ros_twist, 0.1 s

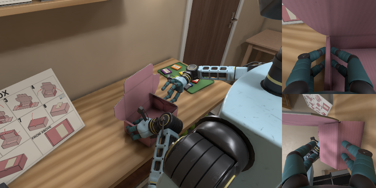R 454 -139 102, -6 98 -20, 4 -20 -98, 62, tips 18 -39 131, 19 39 131, -19 41 131, -19 -41 131. L 440 95 39, 75 21 -63, 20 -98 -9, 3, tips 19 9 129, 19 -10 130, -19 -8 128, -19 11 128. Base. Camera 7 426 659, 59 -52 -61, -66 -75 1

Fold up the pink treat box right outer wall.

right_twist: {linear: {x: 0.002, y: -0.003, z: -0.031}, angular: {x: -0.10, y: -0.06, z: -0.08}}
right_gripper: {position: 0.056}
right_thumb: {thumb_x: 0.000, thumb_y: 0.000, thumb_z: 0.000}
right_index: {index_x: 0.000, index_y: -0.015, index_z: 0.000}
right_middle: {middle_x: 0.000, middle_y: -0.014, middle_z: 0.004}
right_ring: {ring_x: 0.000, ring_y: 0.000, ring_z: 0.000}
left_twist: {linear: {x: 0.000, y: 0.000, z: 0.000}, angular: {x: 0.00, y: 0.00, z: 0.00}}
left_gripper: {position: 0.000}
left_thumb: {thumb_x: 0.000, thumb_y: 0.000, thumb_z: 0.000}
left_index: {index_x: 0.000, index_y: 0.000, index_z: 0.000}
left_middle: {middle_x: 0.000, middle_y: 0.000, middle_z: 0.000}
left_ring: {ring_x: 0.000, ring_y: 0.000, ring_z: 0.000}
cmd_vel: {linear: {x: 0.000, y: 0.000}, angular: {z: 0.00}}
